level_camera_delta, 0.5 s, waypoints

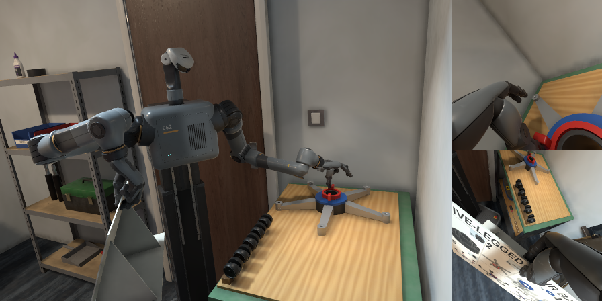R -331 360 828, -49 87 -8, 85 50 15, 0, tips 17 40 123, 24 53 124, 6 53 124, -14 43 56. L 473 613 1421, 32 94 11, -89 34 -31, 96, tips 17 9 122, 29 -107 123, 6 -107 124, -13 -40 67. Base. Camera 1545, -3 28 96, 99 10 0

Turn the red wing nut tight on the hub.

R500500500500500501500t509539477i498473485m500485491r500499500 L540500430497499508500t500499500i500500500m500500500r500500500 B500500500
